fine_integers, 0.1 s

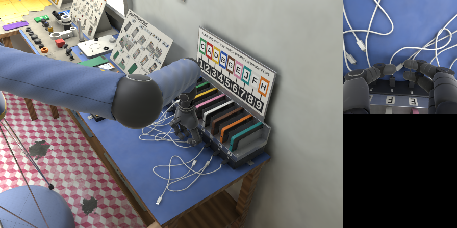R 734 -489 28, 8 0 -100, -1 100 0, 16, tips 0 -20 159, 15 18 160, -15 19 160. Base. Camera 107 -1206 1001, 45 60 -66, 81 -59 1
73374,-48900,2818,-124,30621,11,1577,0,-1981,15856,1517,1834,16002,-1517,1857,16004,0,0,0

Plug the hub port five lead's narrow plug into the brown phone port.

73304,-48725,2042,-198,30959,-95,1142,0,-1777,15806,1517,1634,15952,-1517,1738,15907,0,0,0
